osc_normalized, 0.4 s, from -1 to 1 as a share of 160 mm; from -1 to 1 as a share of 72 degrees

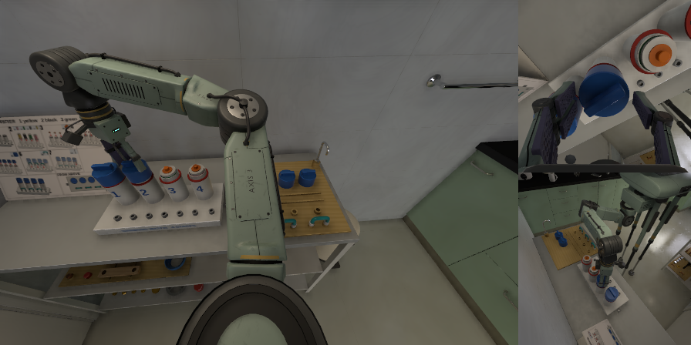R 656 340 206, 0 0 -100, -55 -83 0, 72. Base. Head -5 45. Camera 237 -7 549, 71 -6 -71, -9 -100 0

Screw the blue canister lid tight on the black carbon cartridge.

[-0.002, 0.000, -0.013, -0.004, 0.004, 0.641, -0.21, 0.000, 0.000, 0.000, 0.000, 0.000]
